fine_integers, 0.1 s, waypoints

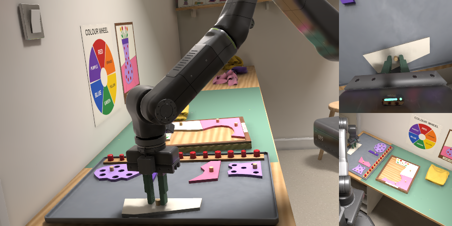R 682 133 30, 0 0 -100, -87 50 0, 21. Base. Camera 733 960 420, -12 -97 -23, -98 14 -10
68250,13329,2987,-15767,27162,-61,2066,0,0,0

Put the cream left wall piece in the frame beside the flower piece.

68198,13325,2747,-15760,27150,-64,2066,14,47,-8
